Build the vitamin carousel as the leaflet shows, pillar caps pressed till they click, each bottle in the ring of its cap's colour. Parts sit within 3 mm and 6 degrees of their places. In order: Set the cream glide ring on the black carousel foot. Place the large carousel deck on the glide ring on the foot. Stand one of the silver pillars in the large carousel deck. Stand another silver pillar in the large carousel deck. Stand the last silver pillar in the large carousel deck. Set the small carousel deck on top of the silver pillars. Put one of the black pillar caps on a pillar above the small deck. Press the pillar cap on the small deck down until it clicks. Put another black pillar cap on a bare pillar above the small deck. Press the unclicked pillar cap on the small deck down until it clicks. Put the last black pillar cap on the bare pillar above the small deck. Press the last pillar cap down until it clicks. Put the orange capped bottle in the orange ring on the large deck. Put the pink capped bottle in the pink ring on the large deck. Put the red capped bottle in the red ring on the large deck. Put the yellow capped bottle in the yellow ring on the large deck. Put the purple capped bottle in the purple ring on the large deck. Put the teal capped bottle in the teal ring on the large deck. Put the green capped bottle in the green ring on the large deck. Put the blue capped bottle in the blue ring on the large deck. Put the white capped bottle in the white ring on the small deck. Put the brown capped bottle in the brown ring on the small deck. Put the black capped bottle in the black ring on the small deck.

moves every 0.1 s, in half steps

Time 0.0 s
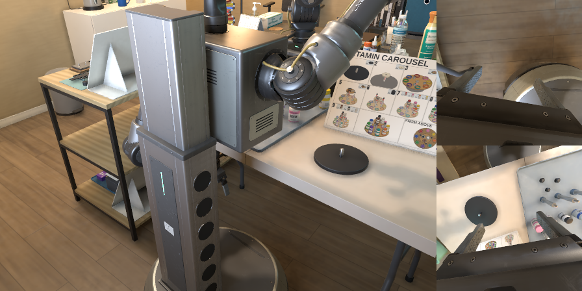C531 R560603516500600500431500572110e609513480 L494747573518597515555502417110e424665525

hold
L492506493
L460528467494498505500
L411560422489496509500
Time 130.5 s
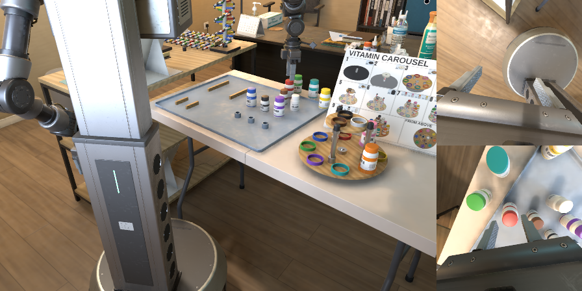C531 R574639622500600500505500400049e562538570 L374699535504600508595498469110e354590478

R497536497
R498524499
R501512498
R500504500
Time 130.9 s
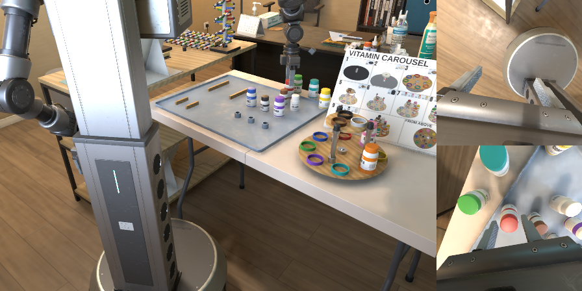C531 R574644621500600500505500400049e560542571 L374699536504600508595498470110e354590478

hold
R500500500503500499479
hold
R500500500500500500500
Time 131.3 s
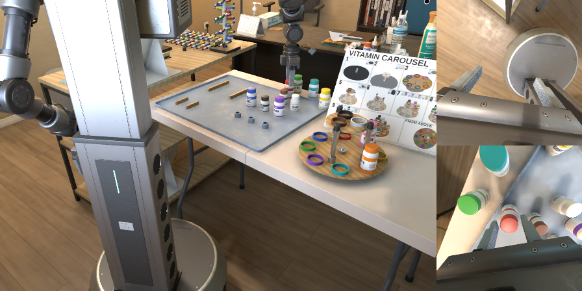C531 R574644621500600501505501400041e561542570 L374699536504600508595498470110e354590478

hold
hold
hold
R500496500500500500493
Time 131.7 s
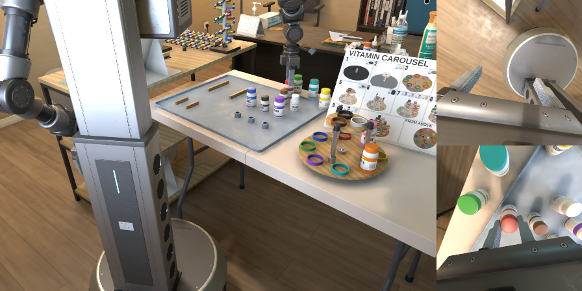C531 R574644621500600500505500400034e560542571 L374699536504600508595498469110e354590478

R500486500
R501470498
R502440488500498500500
R502416473500496500500
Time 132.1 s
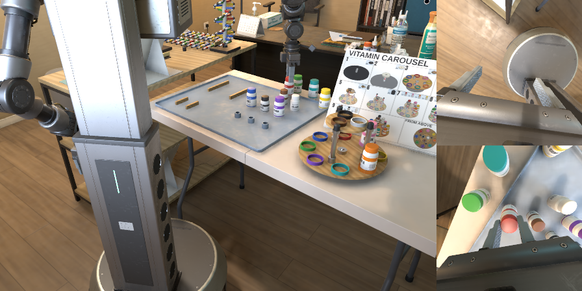C531 R574639621500600500506500400033e564538569 L374699536504600507595498470110e354590478

R504408449500494500500
R506420420499494502500e578440411
R510446394499492502500e577454394
R510472382499492502500e568466391
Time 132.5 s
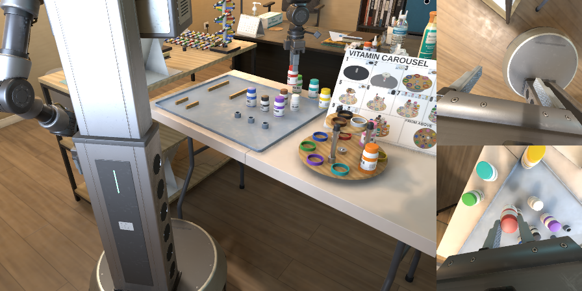C531 R575624608500600501510501400033e579527553 L374699536504600508595498469110e354590479

R512496376499492502500e556486390
R514506376499492502500e545492388
R518512376499492502500e537494390
R522514377498492499500e530490392
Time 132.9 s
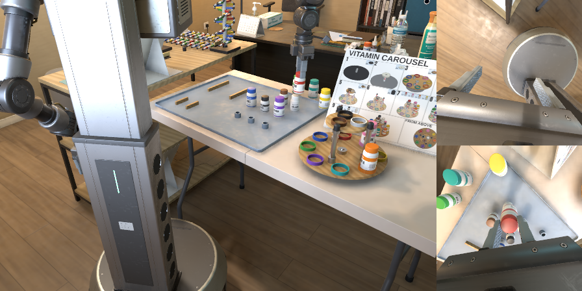C531 R578624584500600501515501401033e588525532 L374699535504600508595498470110e354590479

R528514379500492500500e524484396
R531514380500492500500
R538514380500492500500
R539512382500492500500
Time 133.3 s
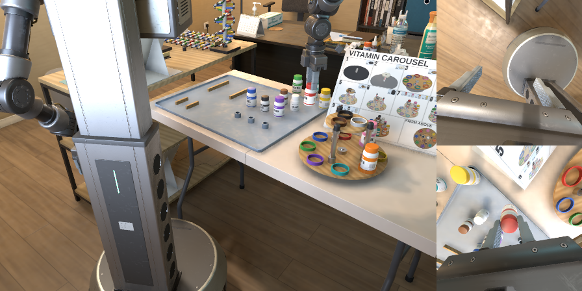C531 R584627562500600501521501402033e592522512 L374699536504600508595498470110e354590479

R545512384499492502500
R547514383497492501500
R550514386500492500500
R551514390501492498500
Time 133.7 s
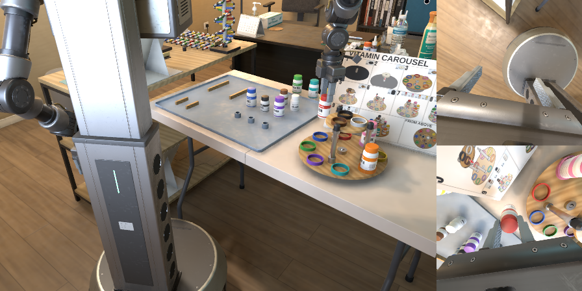C531 R593630540500600500526500403033e592517495 L374699535504600508595498470110e354590479

R552514395500492500500
R546514406500492500500
R534514431
R523514455
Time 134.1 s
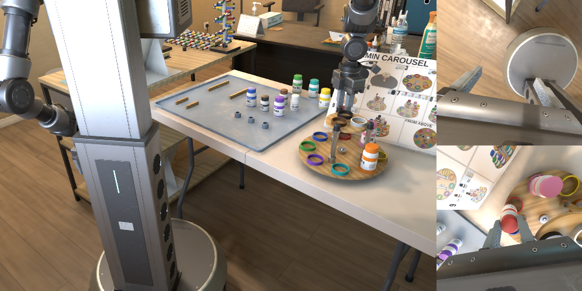C531 R602633522500600501530501405033e590513486 L374699535504600508595499469110e354590479

R510510480
hold
hold
hold
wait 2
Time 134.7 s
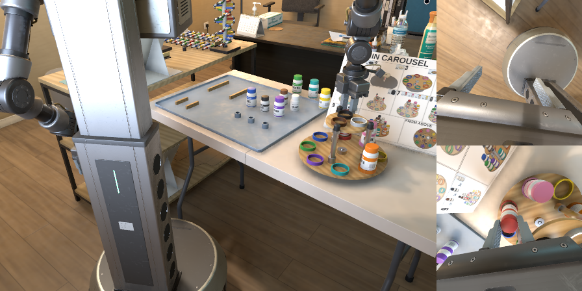C531 R603634519500600501530501405033e590513486 L374699535504600508595499470110e354590479

R497498501
hold
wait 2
R502500501
R504502501501498498500
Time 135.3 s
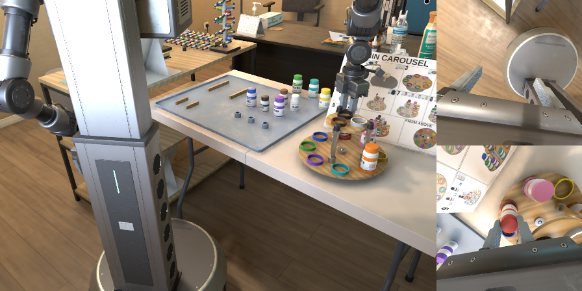C531 R603634519500600501530501405033e590513485 L374699535504600508595498470110e354590479

R506506502
R504510501
R502512501
R500512500
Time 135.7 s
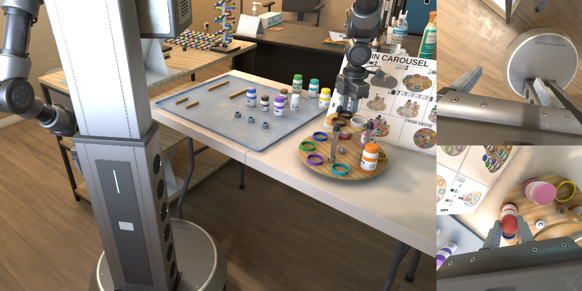C531 R604635520500600501531501405033e591514487 L374699535504600508595498469110e354590479

R501512498500500500512
R500510500
hold
R499502502
